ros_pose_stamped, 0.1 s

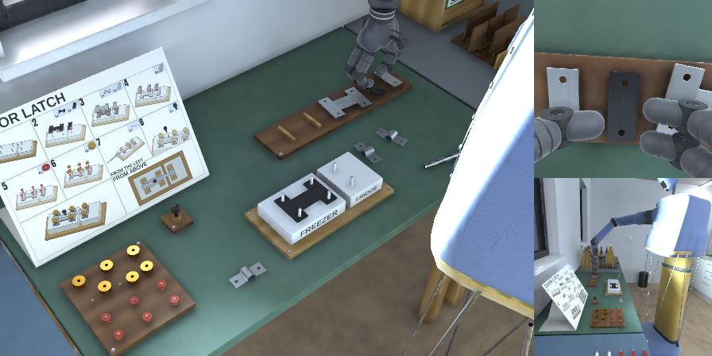R 548 -591 47, 1 0 -100, 35 94 0, 30, tips 0 -27 159, 15 26 160, -15 26 160. Base. Camera 48 766 1111, 36 -61 -71, -86 -52 1
pose: {position: {x: 0.5477, y: -0.5909, z: 0.0467}, orientation: {x: 0.176, y: 0.984, z: 0.002, w: 0.003}}
gripper: {position: 0.0302}
thumb: {thumb_x: 0.0000, thumb_y: -0.0270, thumb_z: 0.1587}
index: {index_x: 0.0152, index_y: 0.0256, index_z: 0.1605}
middle: {middle_x: -0.0152, middle_y: 0.0257, middle_z: 0.1604}
base: {forward: 0.0000, left: 0.0000, turn_left: 0.000}

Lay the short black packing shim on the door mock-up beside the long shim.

pose: {position: {x: 0.5477, y: -0.5903, z: 0.0453}, orientation: {x: 0.175, y: 0.985, z: 0.002, w: 0.003}}
gripper: {position: 0.0305}
thumb: {thumb_x: 0.0000, thumb_y: -0.0266, thumb_z: 0.1581}
index: {index_x: 0.0152, index_y: 0.0259, index_z: 0.1606}
middle: {middle_x: -0.0152, middle_y: 0.0254, middle_z: 0.1598}
